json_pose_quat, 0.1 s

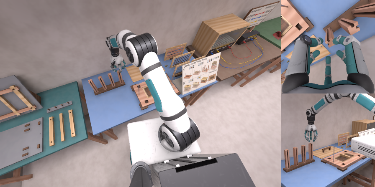R 688 231 232, 1 0 -100, 97 24 1, 55, tips 0 -36 147, 33 -11 147, 20 29 147, -21 29 147, -33 -11 147. Base. Camera 7 175 937, 49 -10 -87, -19 -98 0
{"arm": {"position": [0.688, 0.231, 0.232], "rotation": [0.005, 0.616, 0.788, 0.004], "gripper": 0.055, "thumb": [0.000, -0.036, 0.147], "index": [0.033, -0.011, 0.147], "middle": [0.020, 0.029, 0.147], "ring": [-0.021, 0.029, 0.147], "little": [-0.033, -0.011, 0.147]}, "base": [0.000, 0.000, 0.000]}

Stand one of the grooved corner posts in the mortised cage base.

{"arm": {"position": [0.689, 0.241, 0.230], "rotation": [0.001, 0.621, 0.784, 0.002], "thumb": [0.000, -0.035, 0.147], "index": [0.032, -0.011, 0.146], "middle": [0.021, 0.029, 0.146], "ring": [-0.020, 0.029, 0.146], "little": [-0.033, -0.011, 0.146]}}
